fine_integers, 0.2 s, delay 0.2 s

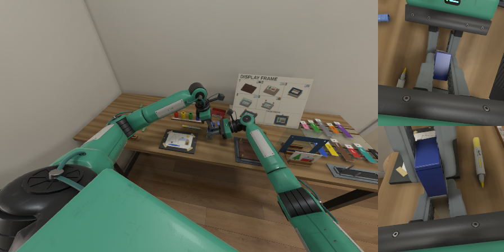R 617 176 55, -35 83 -43, 92 39 -1, 18. L 621 169 113, 16 -36 -92, -92 -39 -1, 18. Base. Head 28 44. Camera 128 40 589, 63 34 -70, 47 -88 0
61747,17556,5499,-11618,-17373,-7267,1800,62083,16869,11303,24018,-15968,4964,1844,0,0,0,4896,7667

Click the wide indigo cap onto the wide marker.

61754,17581,5568,-11608,-17359,-7272,0,62039,16911,11485,24015,-15975,5000,0,3,3,-1,4892,7666
